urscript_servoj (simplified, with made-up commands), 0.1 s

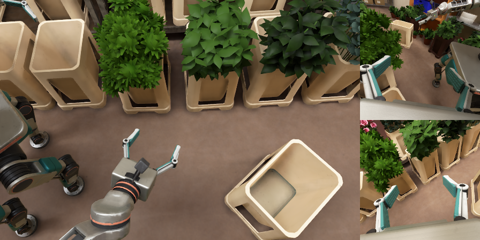R joints -18 45 29 124 -76 24 -71, 495 -441 532, 78 40 -49, 42 -91 -8, 119. L joints 14 29 8 137 -115 91 -96, 397 148 596, 7 -92 -38, -100 -7 0, 144. Torso joints 29. Camera 399 -673 1237, 25 31 -92, 73 -68 -3
right: servoj([-0.3166, 0.7800, 0.5127, 2.1619, -1.3284, 0.4246, -1.2345])
right: rq_move(44)
left: servoj([0.2510, 0.5146, 0.1322, 2.3962, -2.0046, 1.5958, -1.6752])
left: rq_move(0)
set_torso([0.029])

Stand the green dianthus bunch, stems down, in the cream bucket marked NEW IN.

right: servoj([-0.1490, 0.9689, 0.2644, 2.0762, -1.3547, 0.3408, -1.0342])
left: servoj([0.0136, 0.4480, 0.3623, 2.4288, -1.9260, 1.5470, -1.7617])
